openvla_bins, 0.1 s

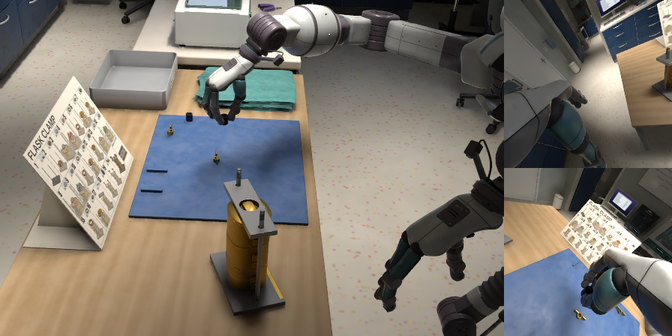R -73 -143 1736, -4 84 54, -95 14 -29, 12, tips 21 42 153, 34 74 155, 9 75 154. L 274 185 1021, -5 84 54, 91 -18 36, 119, tips 22 14 152, 30 -130 154, 6 -130 154. Base. Camera 1019, 4 -84 -54

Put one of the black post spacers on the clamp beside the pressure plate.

131 132 110 128 128 128 0 128 128 128 128 128 128 128 128 128 128 128 128 128 128 128 255 128 128 128 128 128 128 128 128 128 128 128 128
